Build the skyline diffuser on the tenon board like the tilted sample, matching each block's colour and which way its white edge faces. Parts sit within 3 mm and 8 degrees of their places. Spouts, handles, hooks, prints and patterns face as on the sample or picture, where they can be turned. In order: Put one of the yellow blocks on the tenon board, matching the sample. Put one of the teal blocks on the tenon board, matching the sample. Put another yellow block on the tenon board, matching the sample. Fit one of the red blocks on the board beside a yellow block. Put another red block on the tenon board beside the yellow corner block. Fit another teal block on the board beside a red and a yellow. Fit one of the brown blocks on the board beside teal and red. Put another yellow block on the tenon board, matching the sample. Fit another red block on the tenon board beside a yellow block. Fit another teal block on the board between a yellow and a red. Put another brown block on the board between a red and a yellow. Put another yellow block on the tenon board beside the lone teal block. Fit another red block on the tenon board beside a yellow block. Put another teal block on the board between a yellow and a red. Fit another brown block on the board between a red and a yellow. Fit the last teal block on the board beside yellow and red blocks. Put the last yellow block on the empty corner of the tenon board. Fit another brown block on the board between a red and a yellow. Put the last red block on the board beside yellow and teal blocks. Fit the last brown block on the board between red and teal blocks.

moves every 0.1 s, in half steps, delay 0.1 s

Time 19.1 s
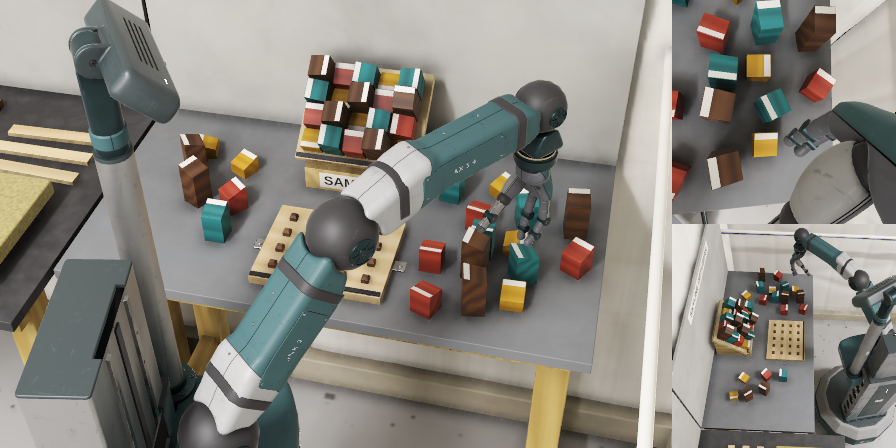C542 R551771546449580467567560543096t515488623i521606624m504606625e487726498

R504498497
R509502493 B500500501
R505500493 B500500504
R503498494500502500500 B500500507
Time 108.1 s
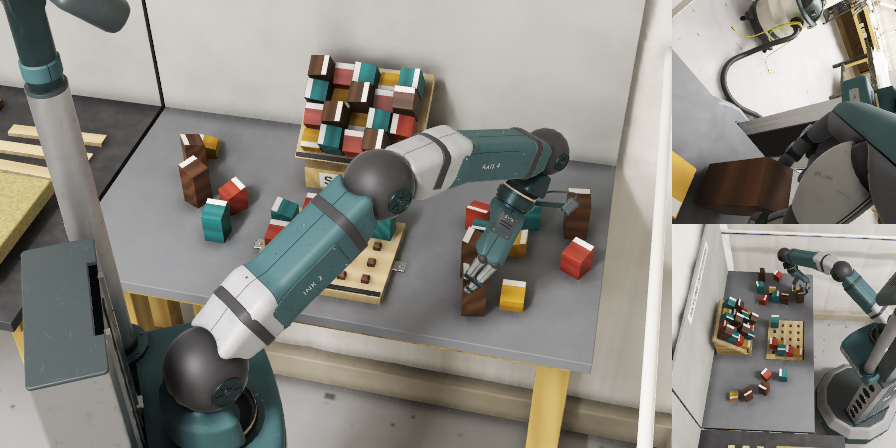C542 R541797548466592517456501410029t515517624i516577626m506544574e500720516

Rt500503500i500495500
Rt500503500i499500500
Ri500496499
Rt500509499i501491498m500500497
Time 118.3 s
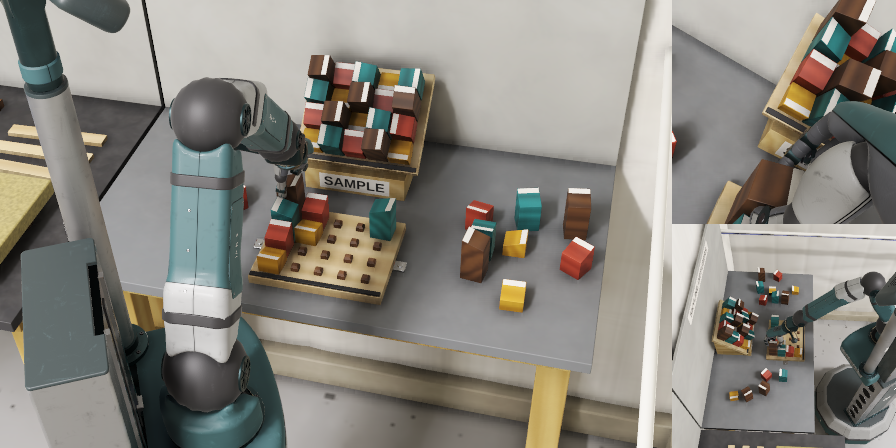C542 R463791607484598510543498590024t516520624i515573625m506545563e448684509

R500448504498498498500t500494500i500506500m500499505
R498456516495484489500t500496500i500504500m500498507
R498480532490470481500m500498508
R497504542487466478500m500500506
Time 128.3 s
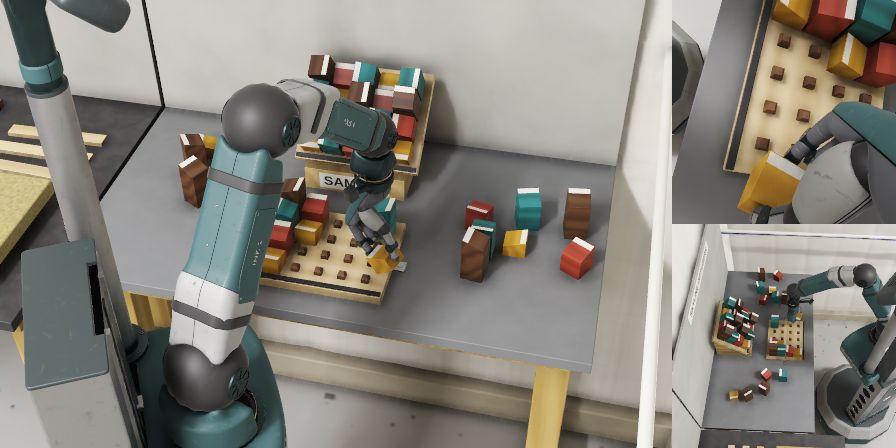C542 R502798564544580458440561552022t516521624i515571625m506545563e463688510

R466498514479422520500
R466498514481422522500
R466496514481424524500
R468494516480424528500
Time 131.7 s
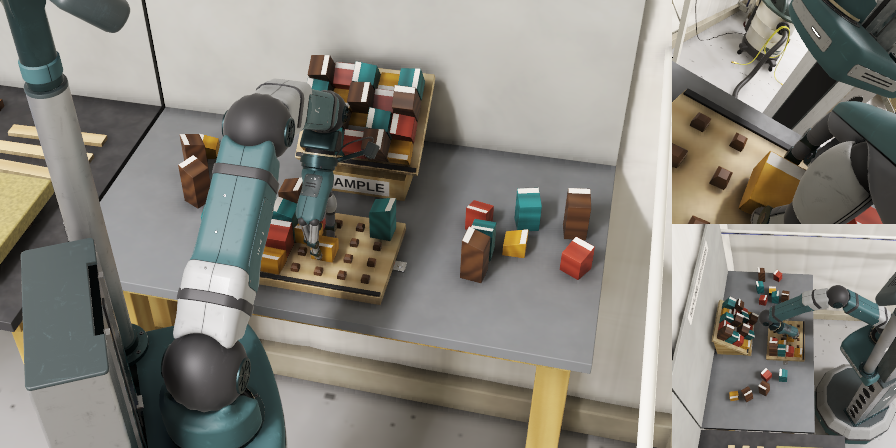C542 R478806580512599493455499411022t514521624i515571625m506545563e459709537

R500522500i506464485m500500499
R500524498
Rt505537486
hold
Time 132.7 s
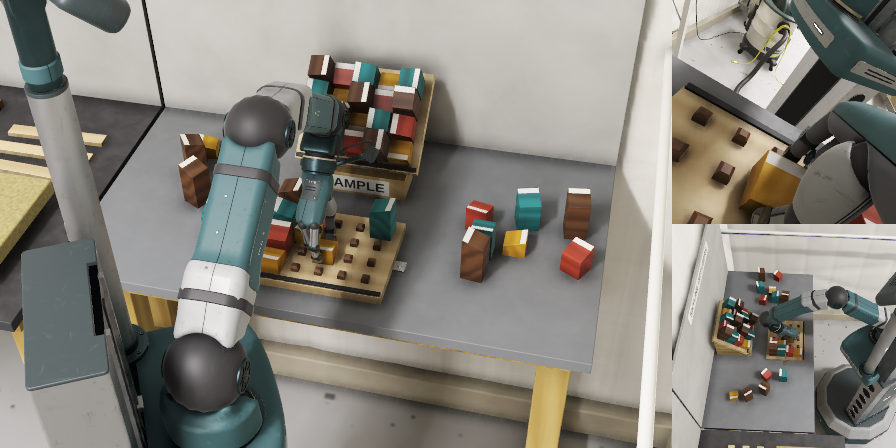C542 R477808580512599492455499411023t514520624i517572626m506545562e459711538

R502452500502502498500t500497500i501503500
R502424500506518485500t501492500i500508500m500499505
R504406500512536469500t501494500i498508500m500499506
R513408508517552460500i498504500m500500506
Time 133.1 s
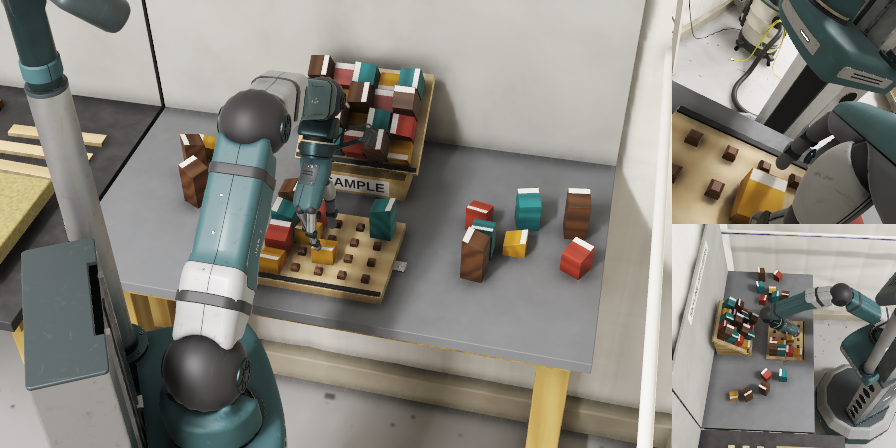C542 R478799580516599494451502413028t514517624i518576626m506545563e458706534

R524424515519562458500i498500500m500500506
R539448523519568460500t500501500m500500505
R549468528519572464500m500499504
R557488531520574466500
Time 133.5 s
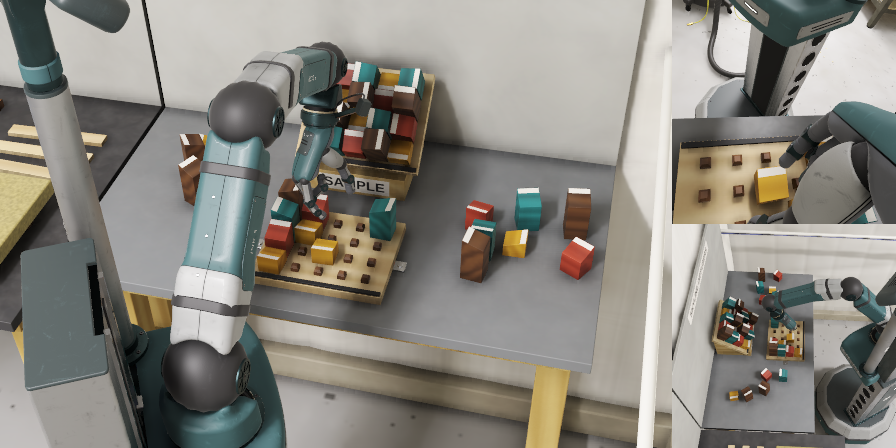C542 R483783583541591494425530442033t515513624i515580626m506544572e457697526

R557500531522574470500
R557508531522576472500m500500501
R557512529523576477500
R557512529525576479500
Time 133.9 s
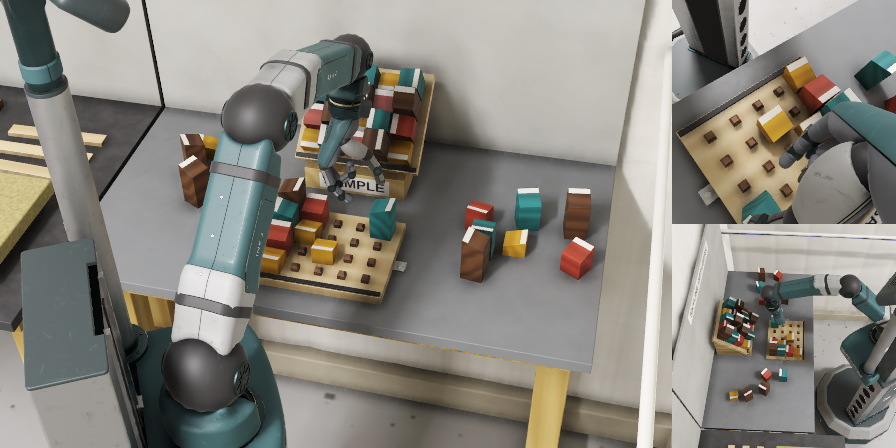C542 R497782590554581478417555500032t515514624i515580626m506543574e461698526

R557510527527578481500
R559510526528578483500
R562510524528578487500
R562510522530578490500
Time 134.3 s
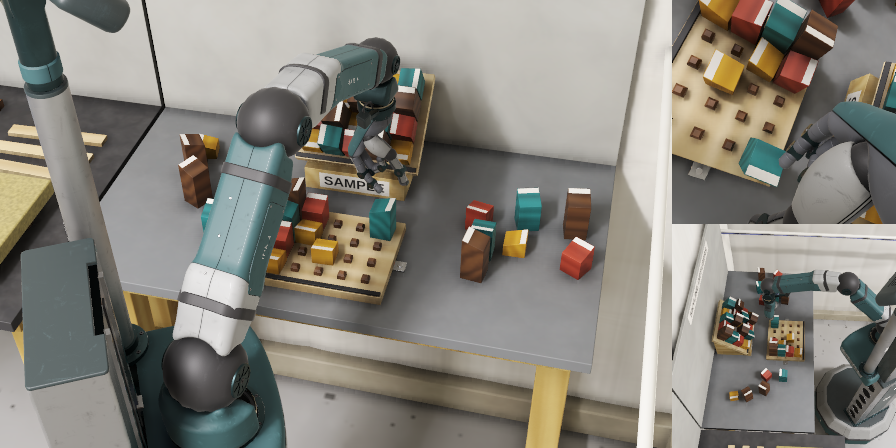C542 R509784595547580464440560553032t515514624i515580626m506543574e466699525

R562510520531578492500
R564510516533576494500
R567510512532576498500
R569512511534576500500
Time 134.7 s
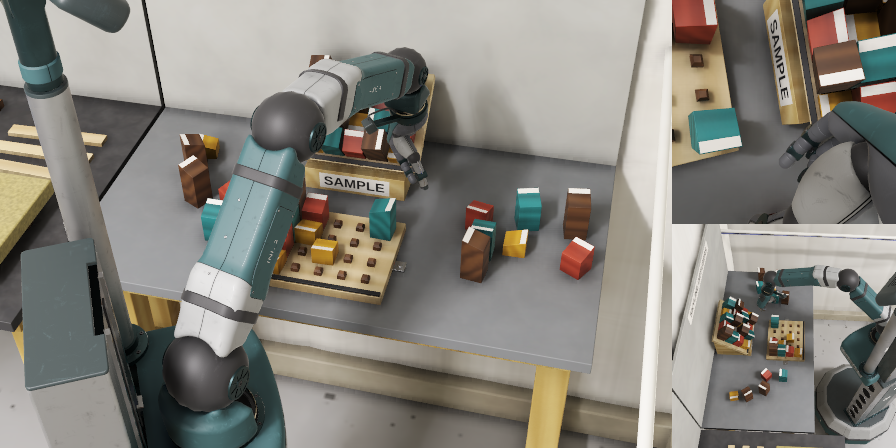C542 R522786599529587460483546587032t515514624i515580626m506543574e471700523

R570512507538574501500
R572514503540572501500
R577516500542572503500
R579526498541570507500
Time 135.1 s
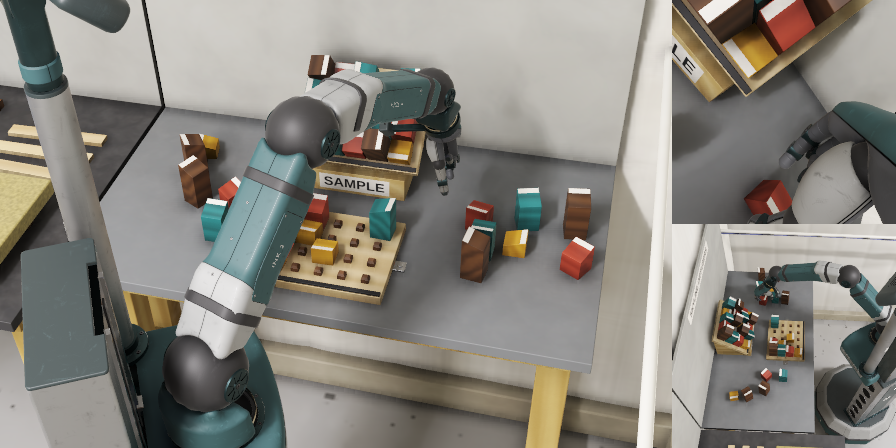C542 R536789601509596475532521592032t515514624i515580626m506543574e476700520

R575532495539564507500
R555534495532548506500
R533532494522530503500
R515520496512514500500
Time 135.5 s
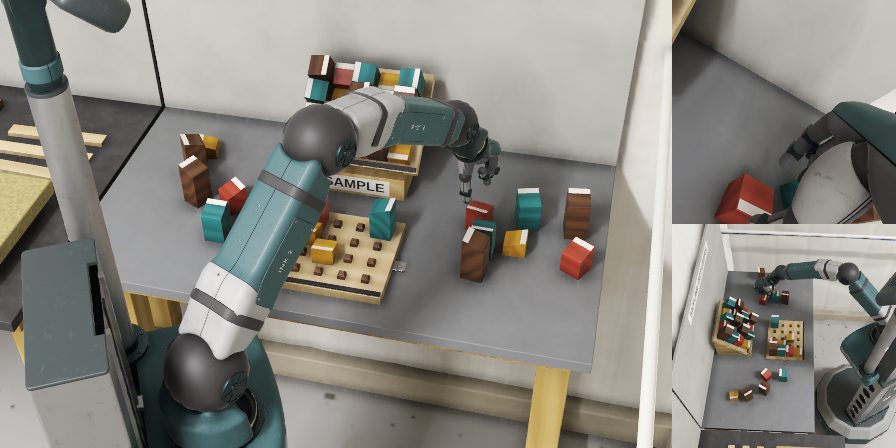C542 R548794601498600496564504576032t515514624i515580626m506543574e481702519

R504510497
hold
R500500498500500500500
R500502498
R500512498
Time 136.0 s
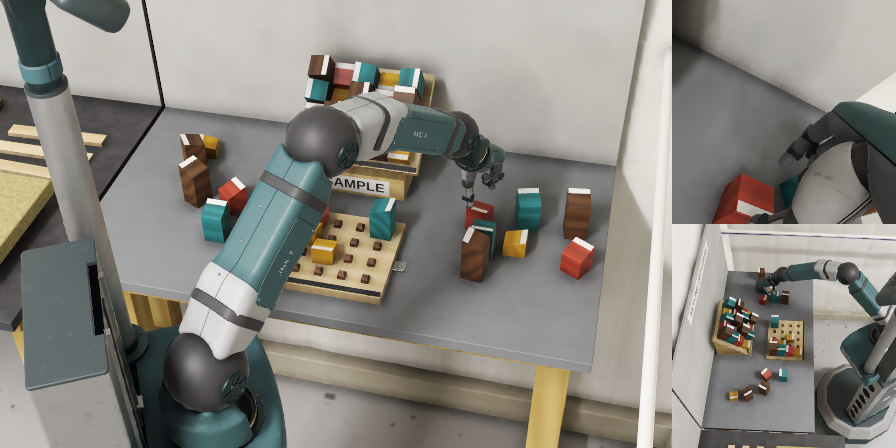C542 R550797601498600502569500572032t515514624i515580626m506543574e482703519

R500526500
R500538500
R500540500
R500532500
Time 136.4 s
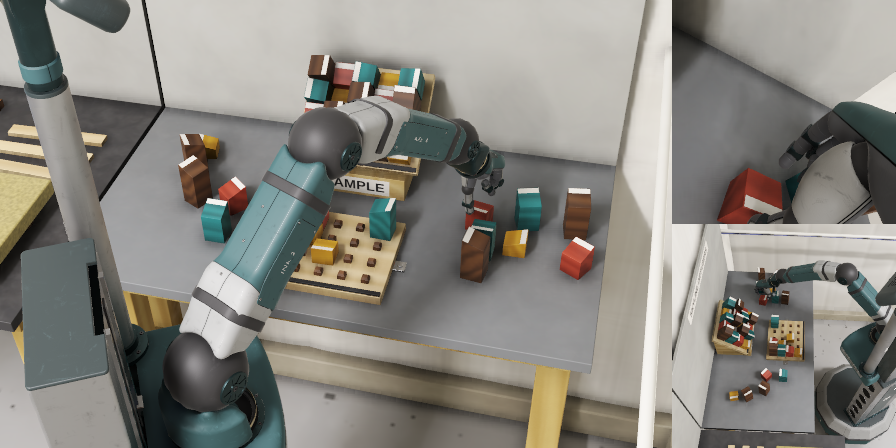C542 R550802601498600502569500572032t515514624i515580626m506543574e483705520

R500522500
R500510500
hold
hold
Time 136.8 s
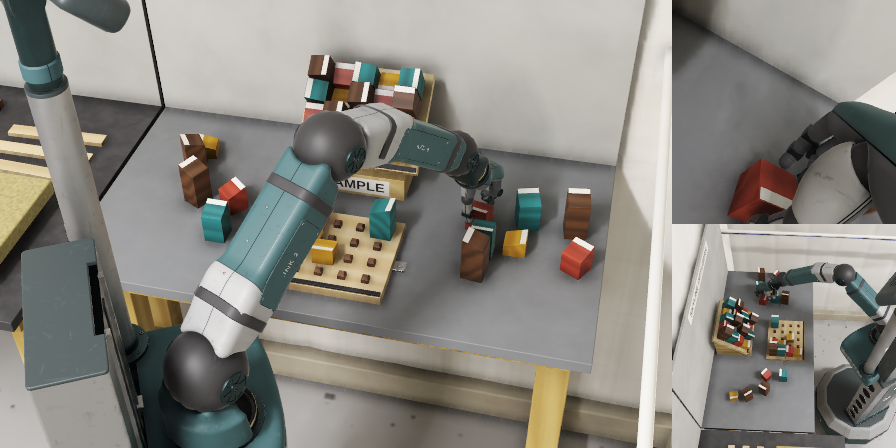C542 R550807601498600502569500572032t515514624i515580626m506543574e484707521

Rt500505500i500495500
hold
Ri500495500
Rt500504500i500494500
Ri500494500
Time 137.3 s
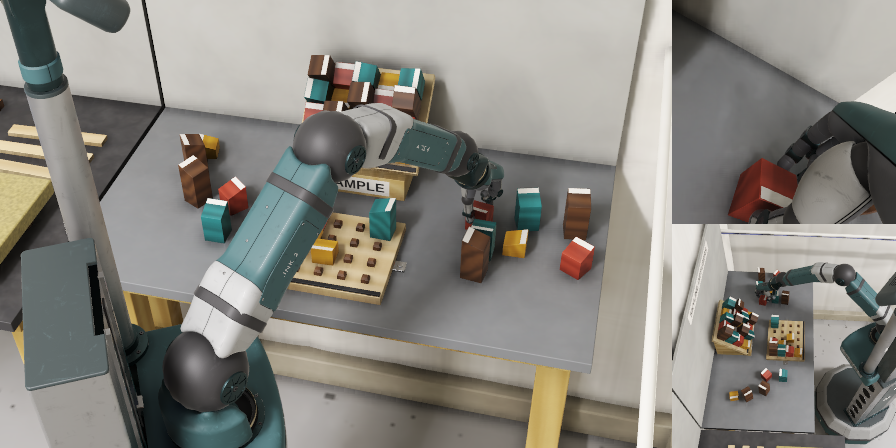C542 R550807601498600502569500572026t515518624i515575626m506543574e484707521

Rt500499500i500498500
Rt500503500i500496499m500500499
Rm500500497
R500500498502506502500t500506499i500495499
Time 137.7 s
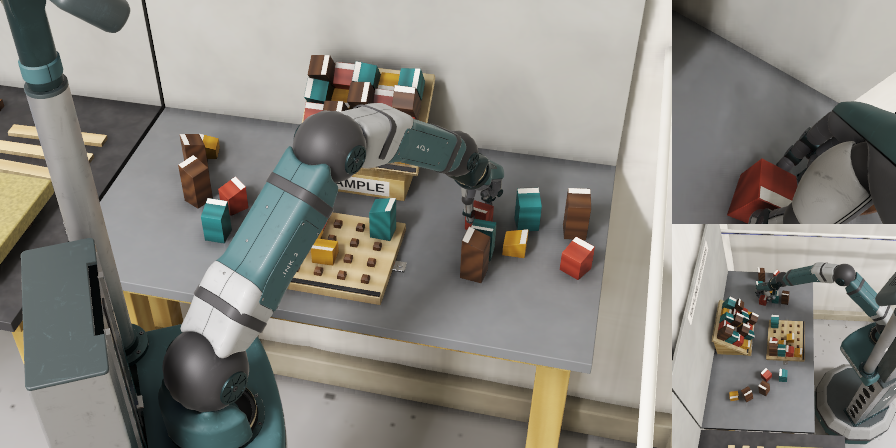C542 R550807601498600502569500572025t515518624i515573626m506543574e484707521

R502500498507514507500m500500497
R502502496511522511500m500500497
R502500496514528514500t500504500
R502500496517528512500
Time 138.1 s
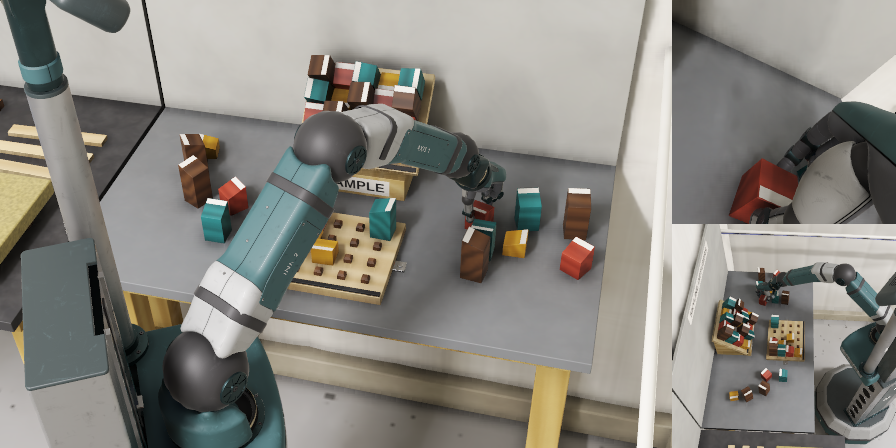C542 R550807601494600507575500566023t515520624i515572625m506544570e484707521

R500500496517524510500
R500500496511516507500
R500500498506508503500
hold
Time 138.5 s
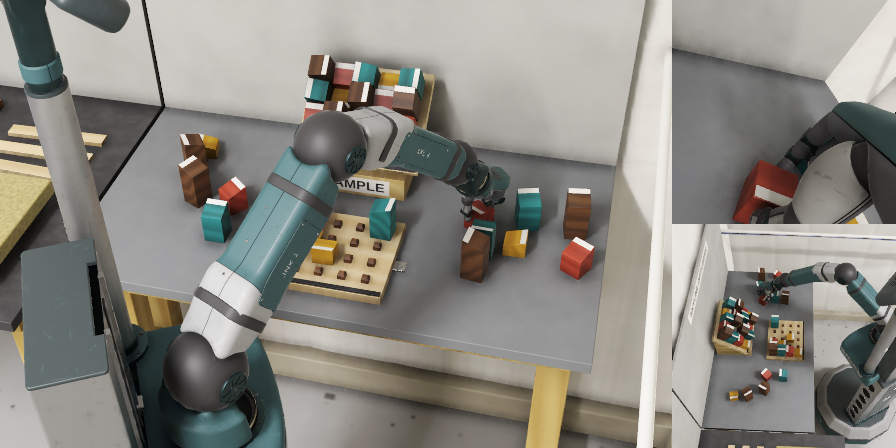C542 R550807601489598519585500552023t515519625i515572625m506543569e484706520

R500500500500500500500
hold
hold
Rt501509499i502492499m500500499
R500494500498498500500t501514497i502486497m500501498
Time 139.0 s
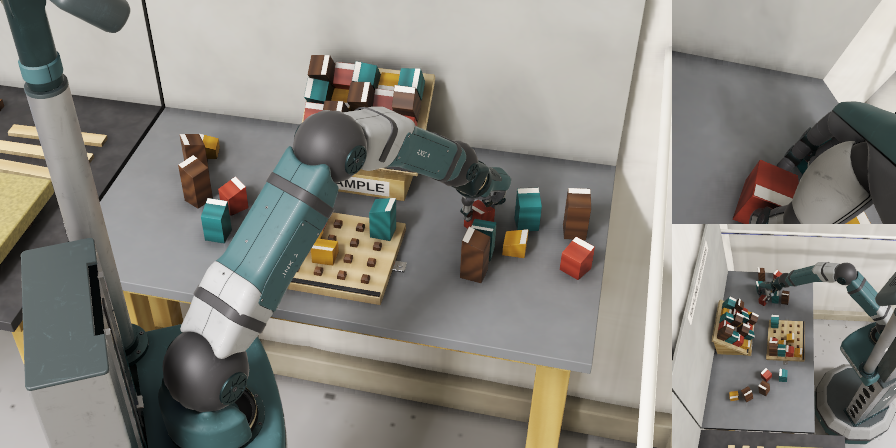C542 R550807601488597519586500551023t515519625i515572625m506543569e484706520

R500478500494492499500t501517496i502484496m500500497
R498456502486482496500t501517496i502483496m500500497
R490434503470464494500m500500497
R482420502459446493500
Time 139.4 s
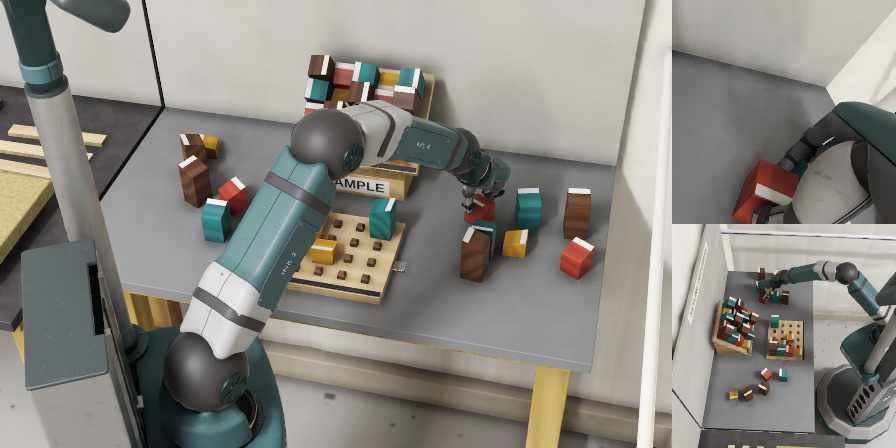C542 R550803601489598514583502556021t515521624i515571625m506544566e483704519

R470424494455436492500m500501498
R458438485455430492500
R446456479456426497500
R438474476458424499500
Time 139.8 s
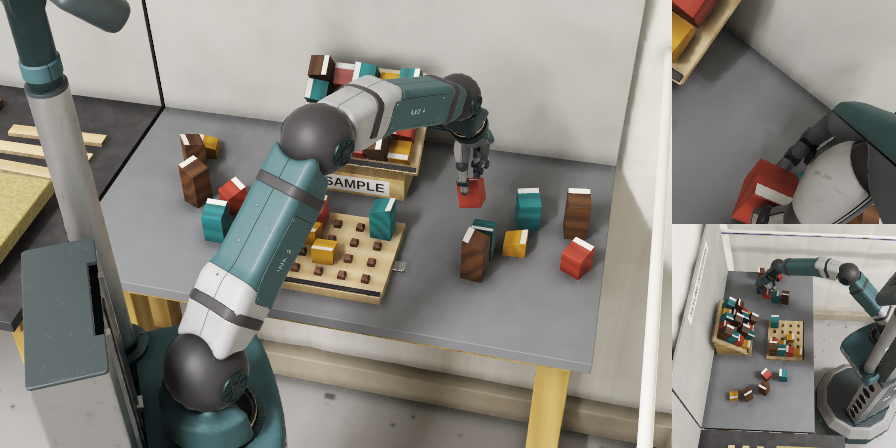C542 R544788598496598480552519583022t515521624i515571625m506545563e480702519

R437492474462424501500
R437504472463422503500
R437508468465420506500
R437510468467418508500
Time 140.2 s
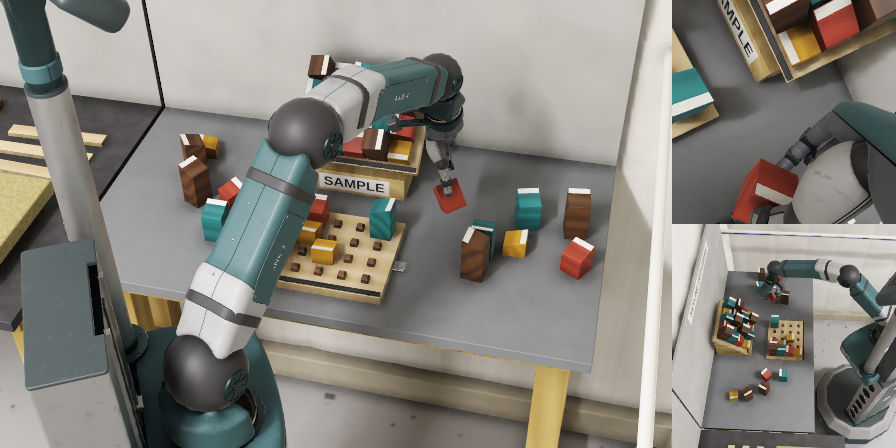C542 R531785591518587455496547588022t515521624i515571625m506545563e476701520

R437508468470420510500
R437508470472420513500
R439508470474420517500
R439508468473418519500
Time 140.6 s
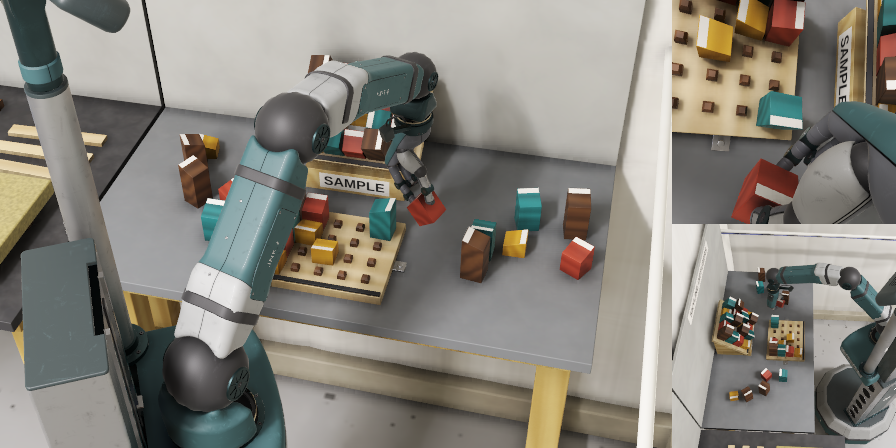C542 R519786585540580455447560560022t515521624i515571625m506545563e472699522

R439508468477418521500
R439506468479420526500
R439506470478422528500
R441508472480422530500
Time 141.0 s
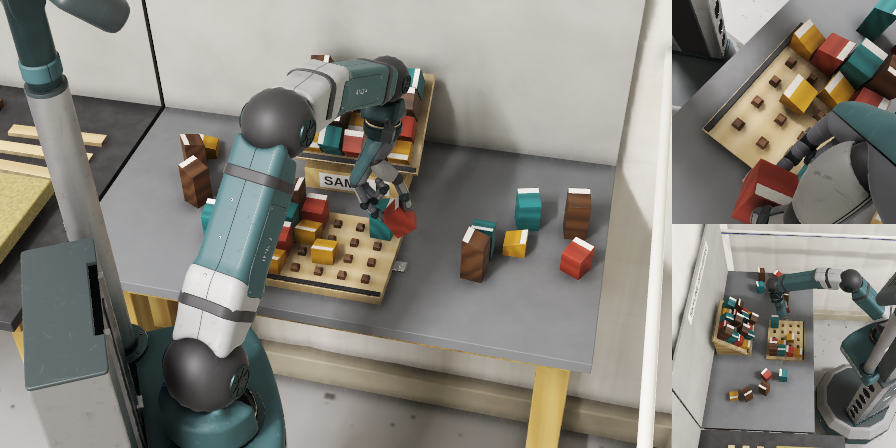C542 R507787579550581469417555509022t515521624i515571625m506545563e468697522

R439508472482422534500
R439506472483424536500
R437506474485426538500
R434506478485426540500
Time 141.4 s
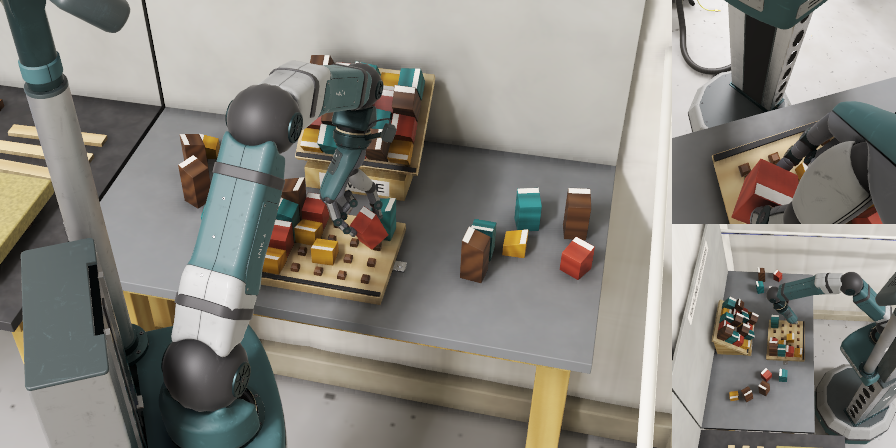C542 R494788574542589485416532455022t515521624i515571625m506545563e463697523

R432506479485430542500
R432508479487434541500
R443506485490450533500
R461504489493466521500
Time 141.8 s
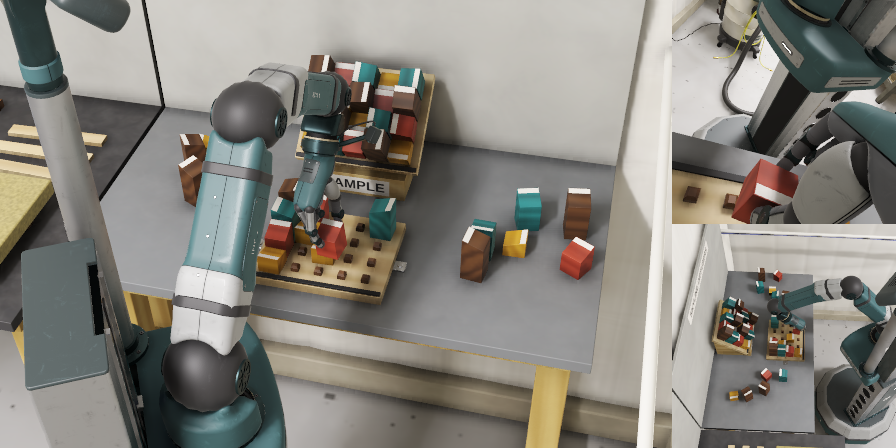C542 R480790571523597491439507421022t515521624i515571625m506545563e458696525

R483502494497484512500
hold
hold
R502500500
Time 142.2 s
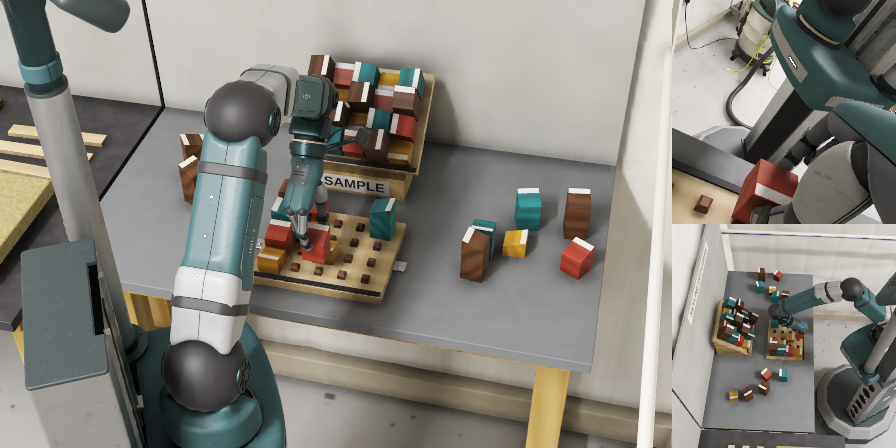C542 R474791569514599491452499412022t515521624i515571625m506545563e456696526

hold
hold
R500508500500498502500
R502516500
R502522500
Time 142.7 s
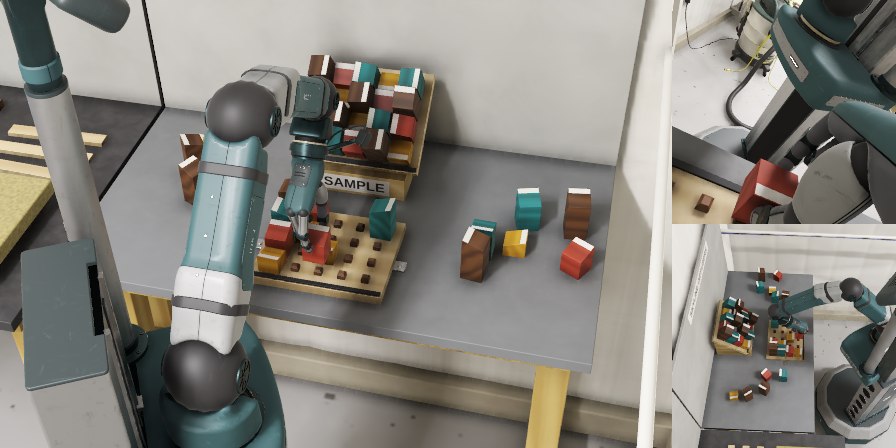C542 R474792569514599491453499412022t515521624i515571625m506545563e456697526

R502526500
R500526500
R500526502
R500522500
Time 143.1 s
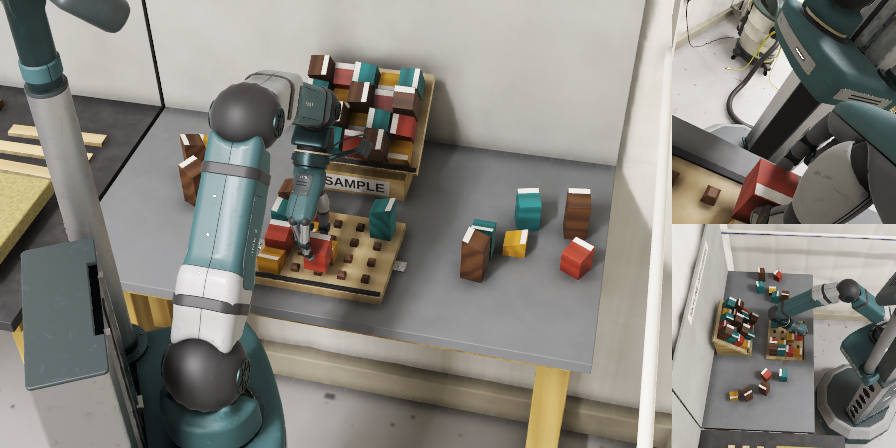C542 R475797569513599491453498412022t515521624i515571625m506545563e457699528

R500520500
R500514500
R500510500
hold
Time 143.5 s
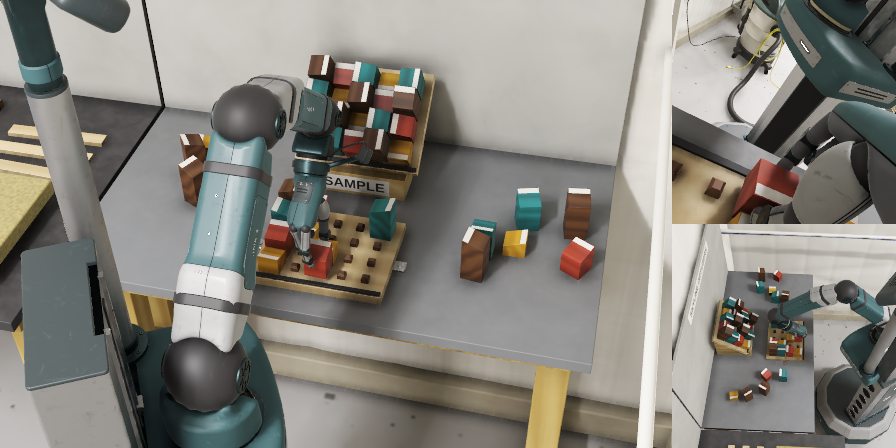C542 R475801570513599491453498412022t515521624i515571625m506545563e457701530

hold
R500504500
hold
Rt500512498i501487498
Rt500504499i500496499
R500502500t500499500i500501500
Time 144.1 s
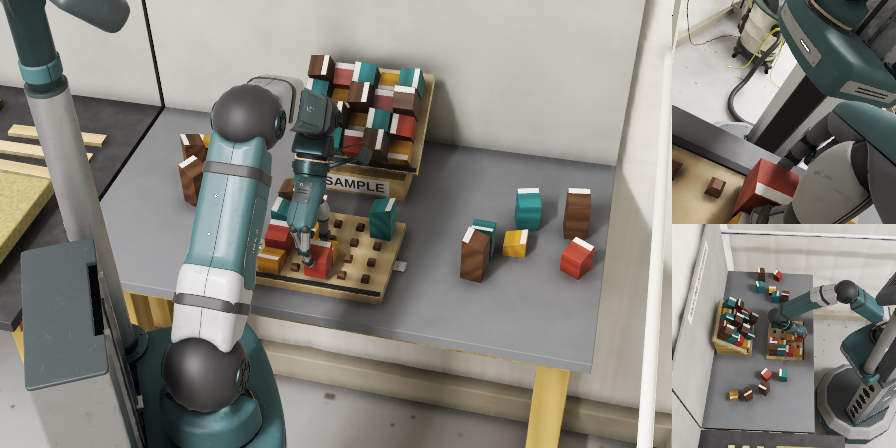C542 R475801570513599491453499412022t515521624i515572626m506545563e457701530

R500500500t500497500i500503500
R500494500t500495500i500505500
R502468500t500494500i500506500m500499505
R500444496t500496500i500504500m500498507
R493454479508498499500t500499500m500498508
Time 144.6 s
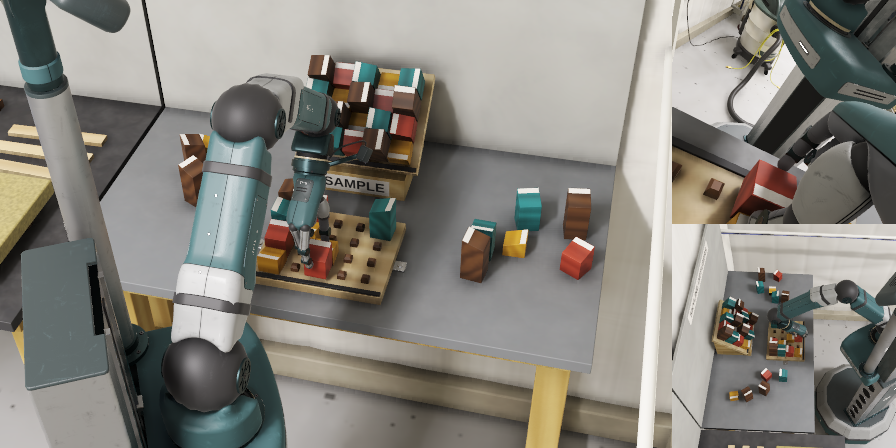C542 R475798570513599491453499412029t515516624i515577625m506544564e457700529

R484480464516496498500m500500506
R481500455518494498500m500501504
R483512458516494498500
R491522475510498499500
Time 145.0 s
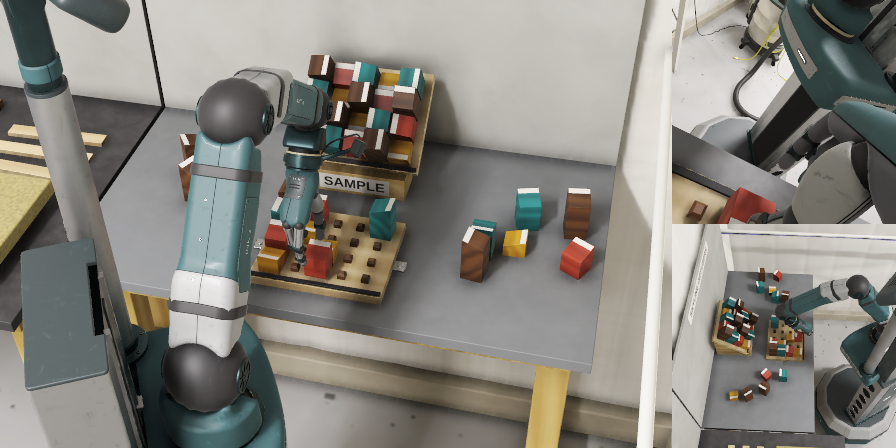C542 R472793564515599501455507411031t515515624i515579626m506543573e454691519

R497526492m500500501
R500526500500500500500
R500522500
R500522498
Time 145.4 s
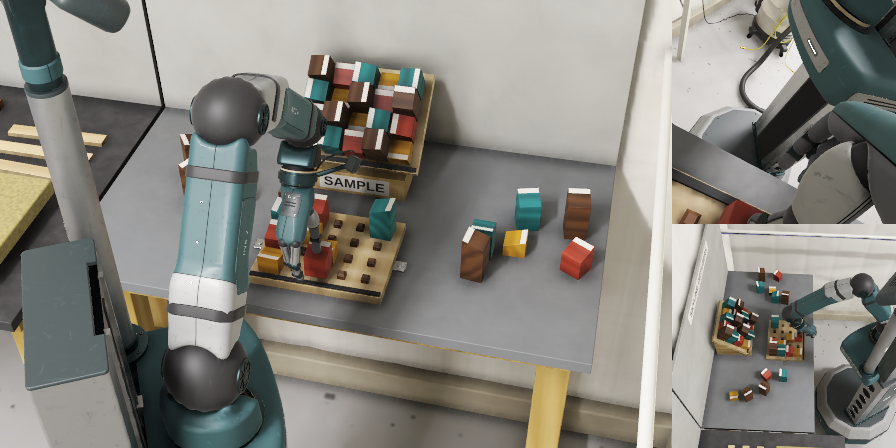C542 R471797561515599505456512411031t515515624i515579626m506544574e453689517

R502526502
R502528502
R500530502t500502501
R501528504
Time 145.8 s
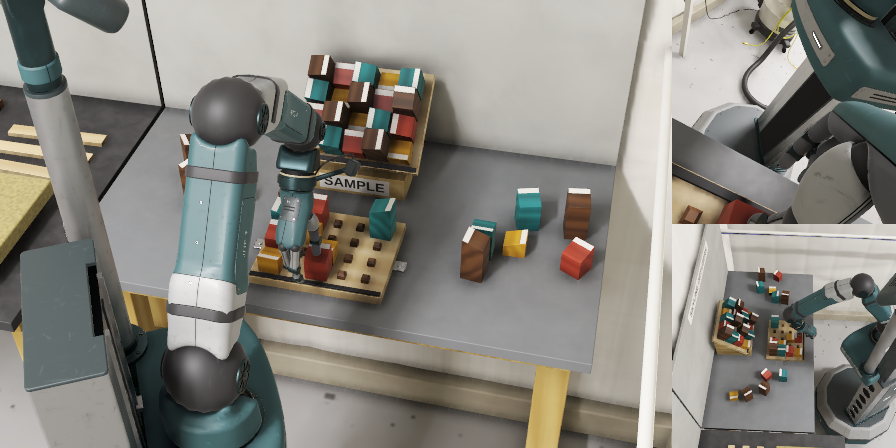C542 R471799561516598508457514411030t516516624i515579626m506544574e453689517

R503526504
R504512502
R502498500
R502496500t498499501
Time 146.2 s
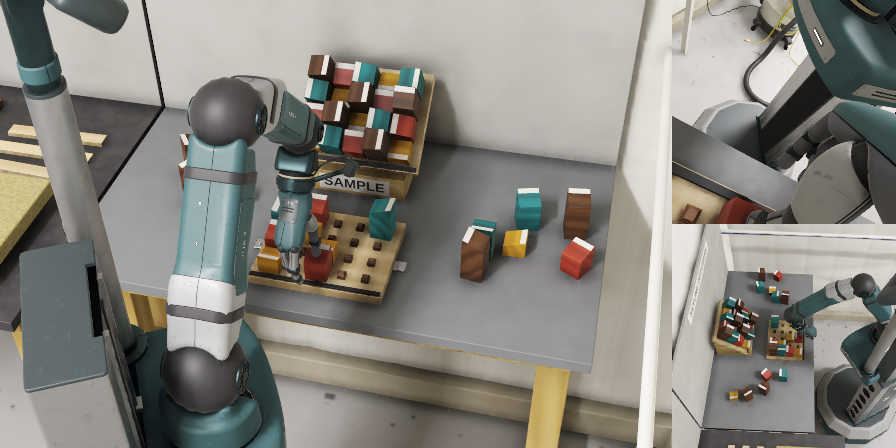C542 R470799561517598509457515411030t517516624i515579626m506544574e452689517

Rt498499501
Rt499499500
hold
R500498500t499496500i500503500
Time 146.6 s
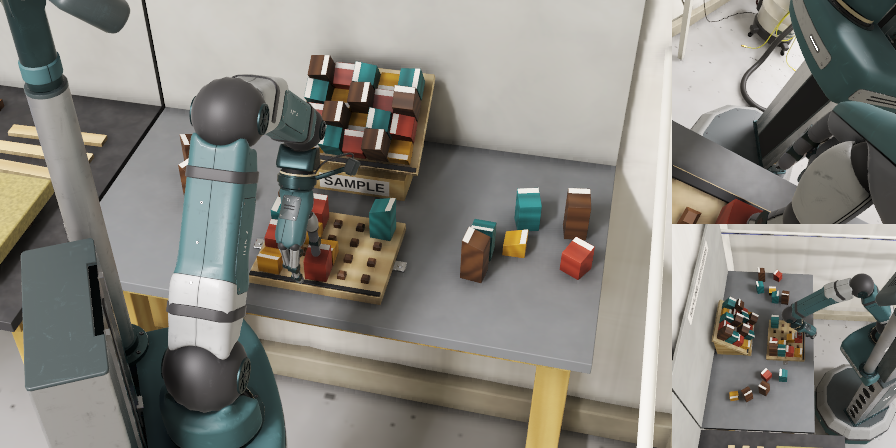C542 R471799561516599506457512411031t515515625i515579626m506544574e453689517

R496482503502502496500t499495500
R489466511509506491500t500496500
R465468526523520477500t500499499
R440482543536534468500t501500499
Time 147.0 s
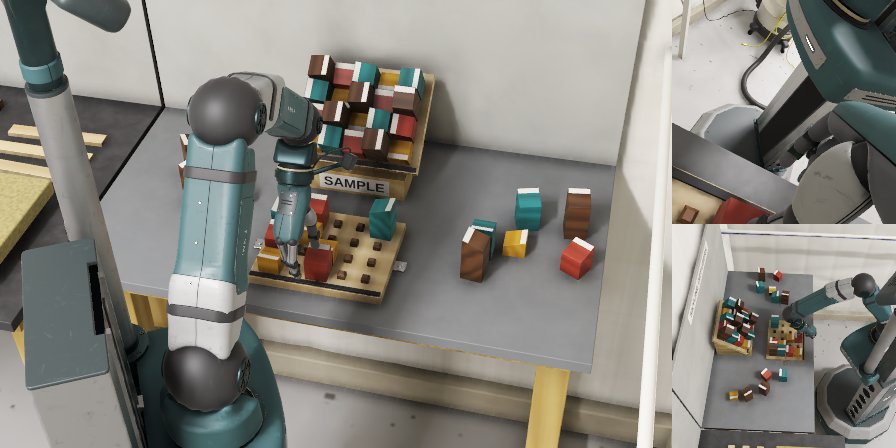C542 R470795562518598508455516412036t514511625i515581626m506544574e451688515

R429494552548546468500
R435500550553552476500
R444502547554558485500
R450504546555560495500
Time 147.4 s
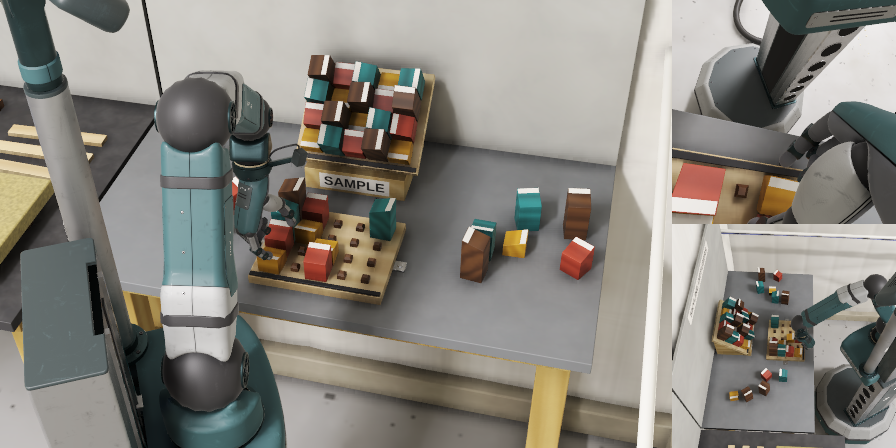C542 R457793573544586527439551439036t515512624i515582625m506544574e443682507

R450504546556560503500
R448502544555560511500
R446502544554560521500
R446502546553558529500
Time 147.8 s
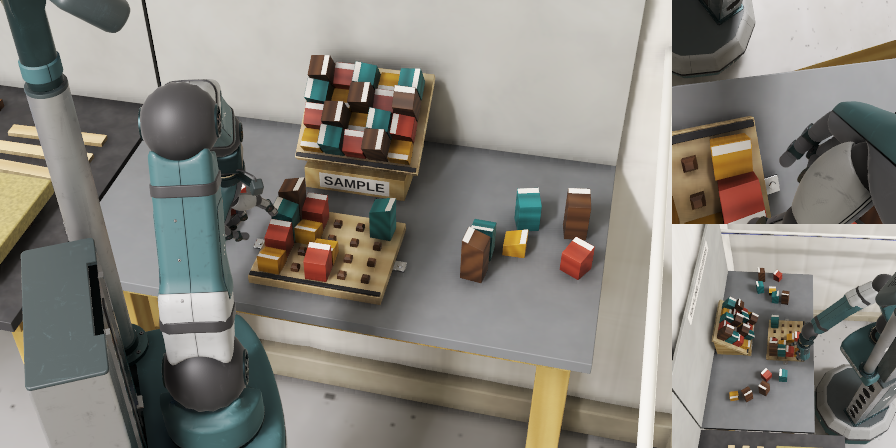C542 R447793582558574535423564492036t515511624i515582625m506544574e439680501

R446502546550556534500
R444500547549552540500
R443500549547546546500
R443500549542540548500
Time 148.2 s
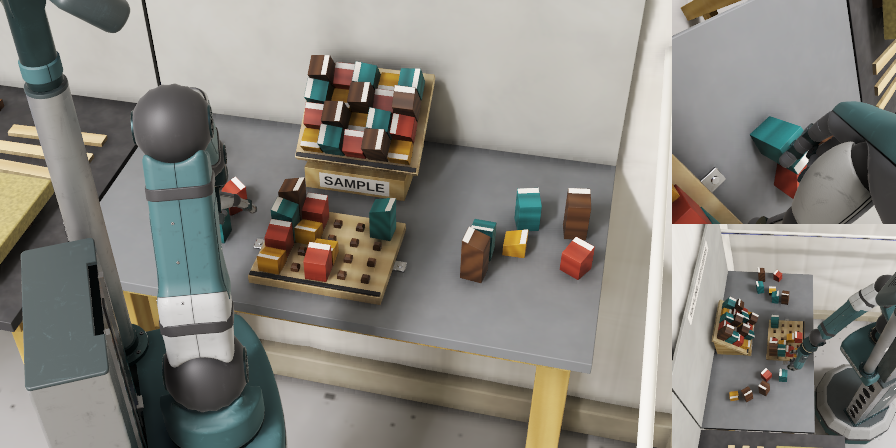C542 R437793592555574538419538544036t515511624i515582625m506544574e437679500

R453500540533528538500
R464500530523516527500
R480500516512508514500
hold
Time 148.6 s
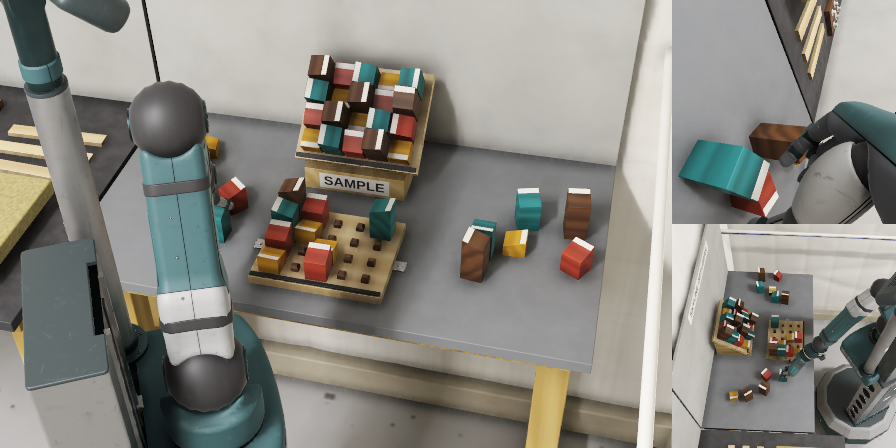C542 R427793601544578545425503567036t515511624i515582625m506544574e435681504

hold
R498500498500500500500
R498502500
R500514500
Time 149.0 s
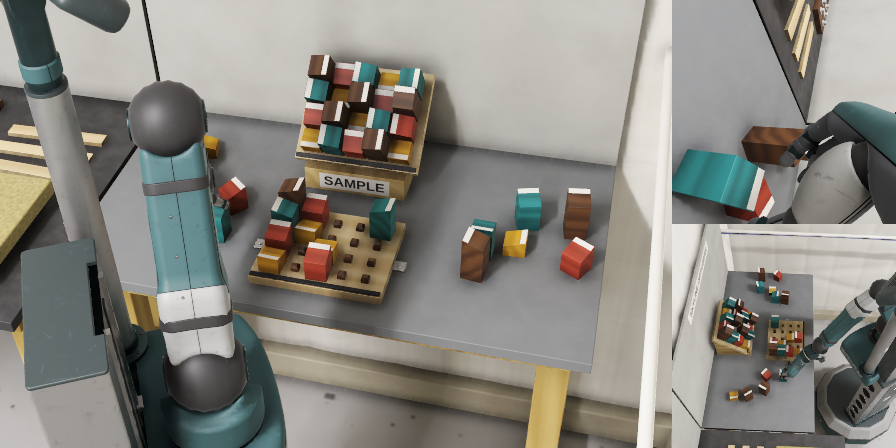C542 R426793602542578547426500567036t515511624i515582625m506544574e435681505

R500526498
R500538498
R500542498
R500536500
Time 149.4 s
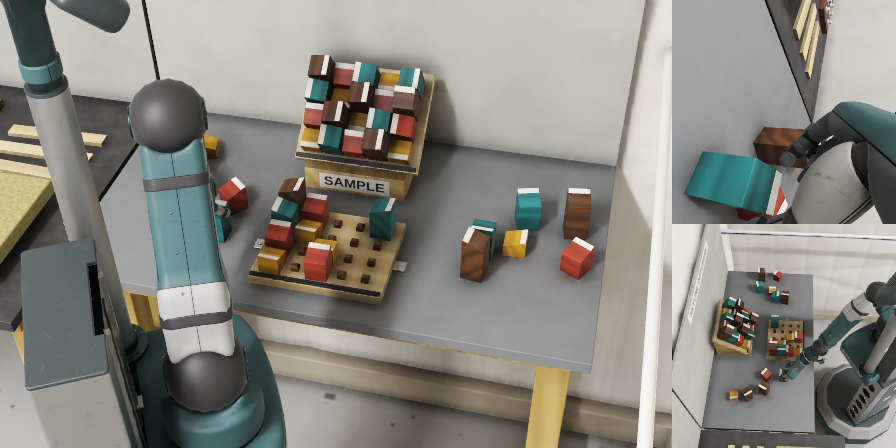C542 R426799602542578546426500567036t515511624i515582625m506544574e434683509

R500522500t500505500i500495500
R500510500
Rt500505500i500495500
Rt500504500i500495500
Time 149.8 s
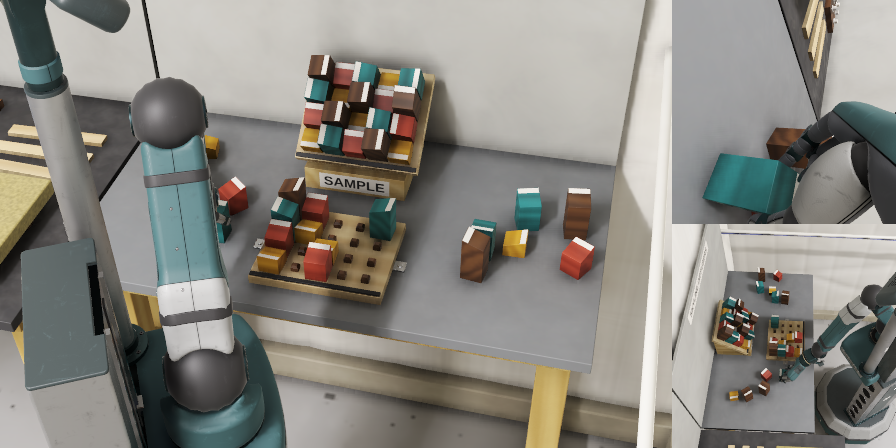C542 R426803602542578546426500567031t515515624i515578626m506544574e434686513

Rt500504500i500495500
Rt500499500i500499500
Rt500502500i500497499m500500499
Rm500500497
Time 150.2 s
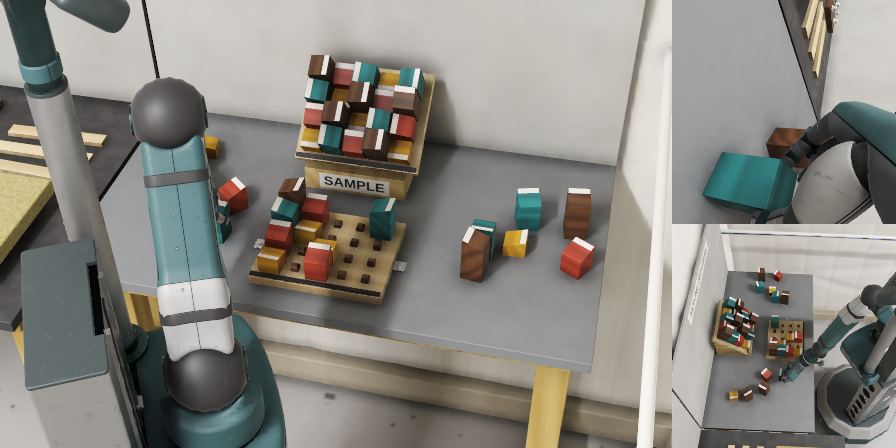C542 R426803602542578546426500567027t515517624i515575626m506544574e434686513

R500500500498502502500t500504500i500495500
R500498500491508509500m500500497
R501498504484518516500t500504500m500500497
R503496506479528526500t500505499i501495499m500500497
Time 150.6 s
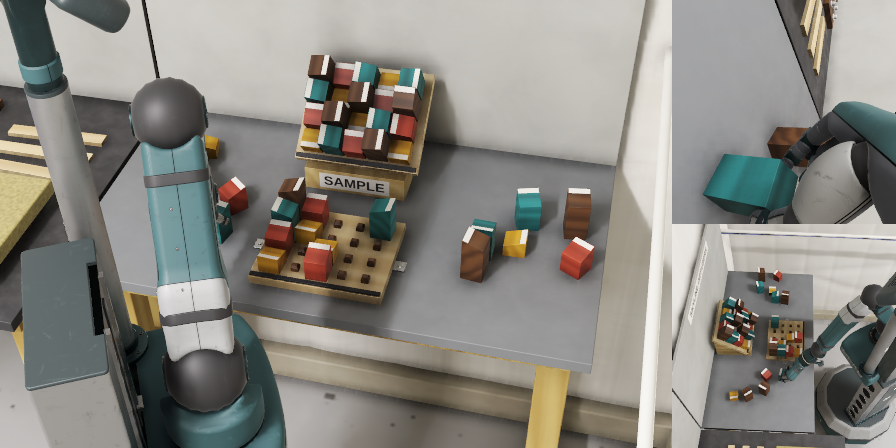C542 R426803602541581541429500570025t515518624i515572626m506544571e434685513

R503498506474536531500
R505496507476540533500
R505496507480542534500t500505500
R505498505484544532500
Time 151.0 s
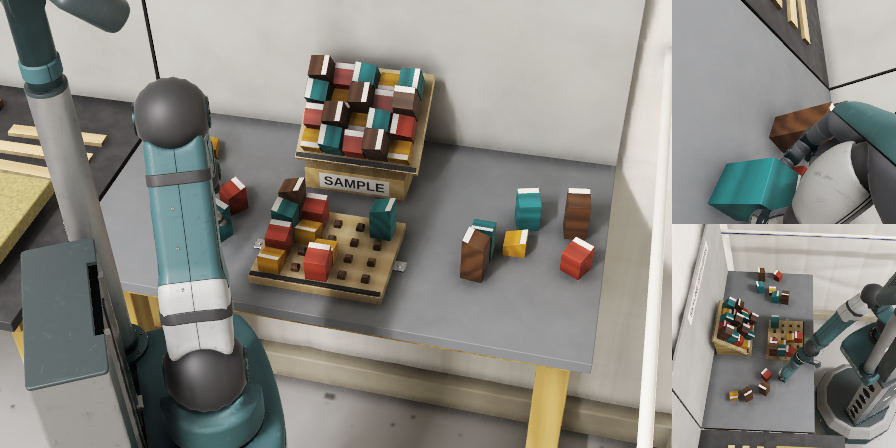C542 R427803602529594517450500586024t515519624i515572625m506544568e435685513

R505498505486546532500
R506498503490546533500
R508500503492548533500
R508500501496548532500
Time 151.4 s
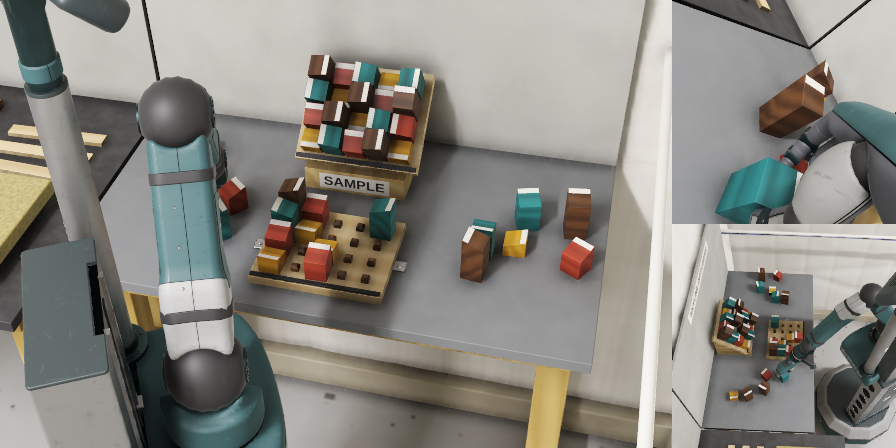C542 R427803603511599503476500597023t515519625i515572625m506544568e436686514

R508500499498546532500
R506500497502546532500
R506500497504546533500
R506500499506540529500
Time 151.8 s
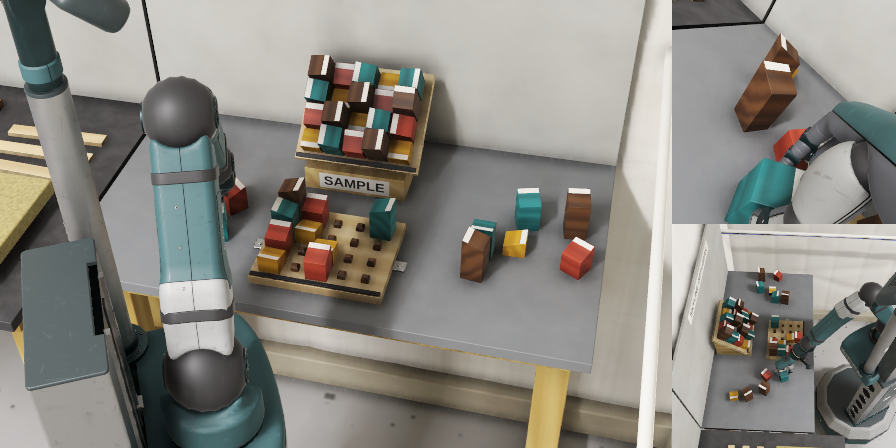C542 R427803602485599502515500599023t515519625i515572625m506544568e437686514

R506502499505530523500
R504500499504516513500
hold
hold
